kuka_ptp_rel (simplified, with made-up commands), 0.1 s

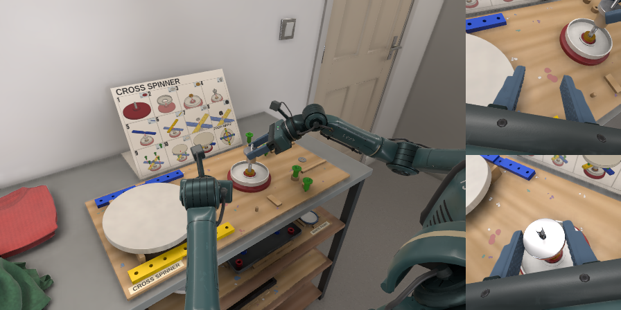R joints 57 18 -48 86 -132 61 6, 630 -2 121, 58 53 -61, 67 -74 0, 50. L joints 36 49 -27 108 -113 60 -6, 559 206 122, 62 -52 -58, -64 -77 0, 47. Torso joints 336. Base. Camera 92 531 588, 64 -54 -54, -63 -78 3

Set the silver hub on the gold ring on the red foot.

R: PTP_REL {A1 -0.52, A2 -0.10, A3 -0.23, A4 -0.54, A5 -0.22, A6 -0.84, A7 -0.36}
R: GRIP(47.2)
